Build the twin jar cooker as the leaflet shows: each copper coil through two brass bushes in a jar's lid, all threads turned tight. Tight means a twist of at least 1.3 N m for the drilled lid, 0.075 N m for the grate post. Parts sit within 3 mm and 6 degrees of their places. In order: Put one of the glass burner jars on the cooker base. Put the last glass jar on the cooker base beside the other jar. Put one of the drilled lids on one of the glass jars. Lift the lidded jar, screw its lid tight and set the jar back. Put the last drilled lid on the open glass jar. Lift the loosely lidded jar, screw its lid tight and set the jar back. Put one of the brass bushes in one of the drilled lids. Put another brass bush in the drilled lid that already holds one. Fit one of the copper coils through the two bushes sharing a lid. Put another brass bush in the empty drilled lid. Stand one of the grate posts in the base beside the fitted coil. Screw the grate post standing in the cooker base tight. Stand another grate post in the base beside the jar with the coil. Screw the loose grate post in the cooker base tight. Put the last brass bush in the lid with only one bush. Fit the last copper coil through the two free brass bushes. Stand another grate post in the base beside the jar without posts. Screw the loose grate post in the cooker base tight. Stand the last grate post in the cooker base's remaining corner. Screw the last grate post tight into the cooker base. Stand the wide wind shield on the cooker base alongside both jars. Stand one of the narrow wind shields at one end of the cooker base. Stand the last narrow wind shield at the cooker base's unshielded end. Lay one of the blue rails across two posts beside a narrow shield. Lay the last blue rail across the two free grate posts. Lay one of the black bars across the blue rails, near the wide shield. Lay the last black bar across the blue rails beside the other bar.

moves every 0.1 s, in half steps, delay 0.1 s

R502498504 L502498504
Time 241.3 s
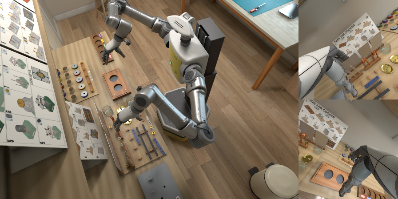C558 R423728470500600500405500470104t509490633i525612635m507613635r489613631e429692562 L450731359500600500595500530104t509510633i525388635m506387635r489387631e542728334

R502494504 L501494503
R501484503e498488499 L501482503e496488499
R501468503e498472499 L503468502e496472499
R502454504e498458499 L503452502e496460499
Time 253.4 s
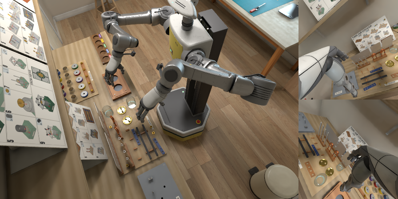C558 R432734429500600501438501422087t510500634i525602636m506603635r489603631e416704531 L483694356500600500584500554104t509510633i525388635m506387635r489387631e591664357

R528614488500496500500
R530614489500496500500
R530612489500496500500
R528608490498496499500
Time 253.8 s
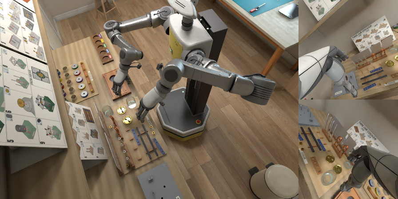C558 R438757426500600501440501420087t510500634i525602636m506603635r489603631e417720528 L483694356500600500584500554104t509510633i525388635m506387635r489387631e591664357

R526600491e514568490
R522578493499498502500
R515552496499498502500
R508526498
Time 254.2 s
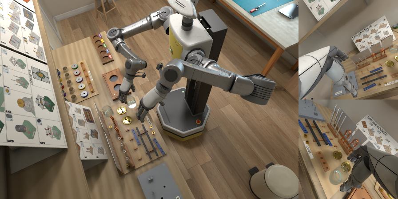C558 R442773424500600500441500419087t510500634i525602636m506603635r489603631e419730526 L483694356500600500584500554104t509510633i525388635m506387635r489387631e591664357

hold
hold
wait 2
R497510505
R494524505
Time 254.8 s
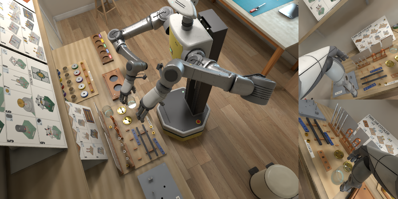C558 R442775424500600500441500419087t510500634i525602636m506603635r489603631e420733526 L483694356500600500584500554104t509510633i525388635m506387635r489387631e591664357

R497532505
R501530503
R501530503
R501532503
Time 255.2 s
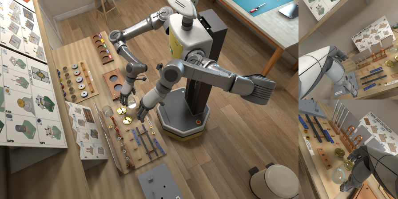C558 R441782424500600500441500419087t510500634i525602636m506603635r489603631e421738527 L483694356500600500584500554104t509510633i525388635m506387635r489387631e591664357

R501530503
R502526504
R502516504
hold
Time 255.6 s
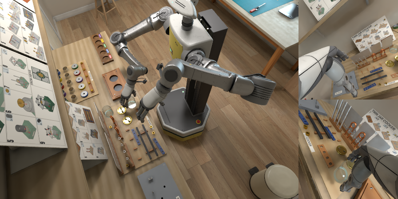C558 R441787424500600500441500419087t510500634i525602636m506603635r489603631e422741528 L483694356500600500584500554104t509510633i525388635m506387635r489387631e591664357

hold
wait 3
R499498502
hold
hold
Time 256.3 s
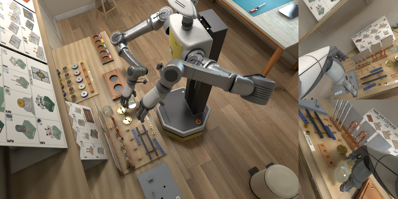C558 R441788424500600500441500419087t510500634i525602636m506603635r489603631e422741528 L483694356500600500584500554104t509510633i525388635m506387635r489387631e591664357

hold
Rt500502500i500497500m500496500r500496500
Rt501503500i500496500m500495500r500495500
Ri500496500m500495500r500495500
Rt501503500i500496500m500495500r500495500
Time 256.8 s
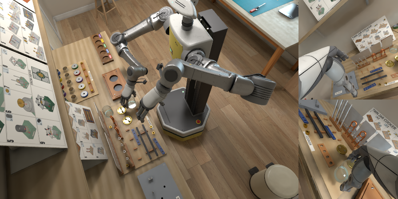C558 R441788424500600500441500419082t511501634i525600636m506599635r489600631e422741528 L483694356500600500584500554104t509510633i525388635m506387635r489387631e591664357

Rt501503500i500496500m500495500r500495500
Rt501503500i500495500m500495500r500495500
Rt501503500i500495500m500495500r500495500
Rt501503500i500495500m500495500r500495500
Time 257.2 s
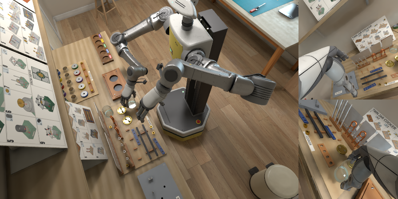C558 R441788424500600500441500419071t511506634i525593635m506592635r489593631e422741528 L483694356500600500584500554104t509510633i525388635m506387635r489387631e591664357

Rt501504500i500495500m500495500r500495500
Rt501504500i500495500m500495500r500495500
Rt501504500i500495500m501500500r500495500
Rt500499500i500495500m500501500r500495500
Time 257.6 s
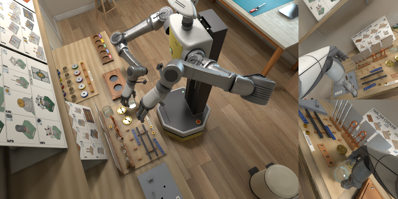C558 R441788424500600500441500419062t512509634i525587636m506587635r489586631e422741528 L483694356500600500584500554104t509510633i525388635m506387635r489387631e591664357

Rt500506500i500497500m500497500
Rt501522498i499490499m500493499
Rt503536494i499483497m500489498
Rt503538492i499480496m500489497
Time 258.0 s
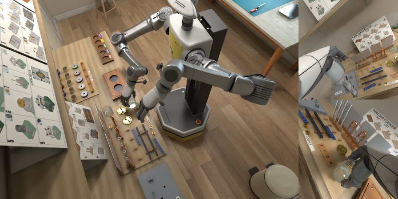C558 R441788424500600500441500419058t512512634i525586636m507587635r489582631e422741528 L483694356500600500584500554104t509510633i525388635m506387635r489387631e591664357

Rt503539491i498477495m500485497r500499500
Rt503538491r500496500
Rt503538491i498477495
Rt503538491
Rt503538491r500495499
R501488503t503538491
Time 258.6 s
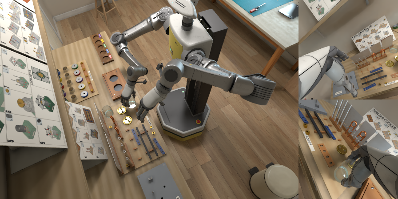C558 R441788424500600500441500419057t512513634i526585635m507587635r489580631e422741528 L483694356500600500584500554104t509510633i525388635m506387635r489387631e591664357

R502472504t503538491e492476497
R501460506t503539491
R497458512t503539491
R481466531t503539491
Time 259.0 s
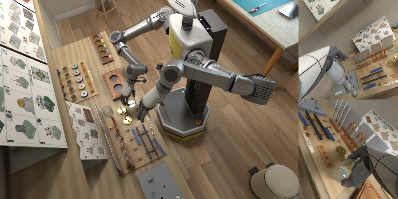C558 R441783425500600500441500419057t512512634i526585635m507587635r489579631e421737529 L483694356500600500584500554104t509510633i525388635m506387635r489387631e591664357

R464480560t503539491
R450494584t503539491
R443498594t503539491e494482608
R440498595t503539491
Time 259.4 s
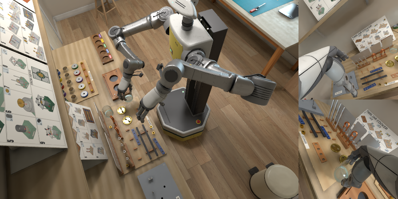C558 R434780435500600500441500419057t512512634i526585635m507587635r489579631e419735540 L483694356500600500584500554104t509510633i525388635m506387635r489387631e591664357

R443498594t503539491
R443498594t503539491
R443498594t503539491
R441498593t503539491e523468598
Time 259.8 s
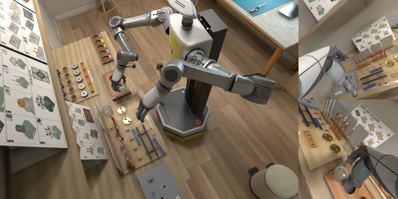C558 R422780454500600500441500419057t512512634i526585635m507587635r489579631e421731563 L483694356500600500584500554104t509510633i525388635m506387635r489387631e591664357

R443498594t503539491e526462593
R444498593501500498500t503539491
R447498588t503539491
R455498573t503539491
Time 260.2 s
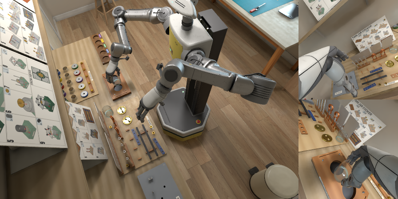C558 R410780473500600500442500419057t512512634i526585635m507587635r489579631e426724583 L483694356500600500584500554104t509510633i525388635m506387635r489387631e591664357

R467496552t503539491
R481498531t503539491
R493498514t503539491
Rt503539491
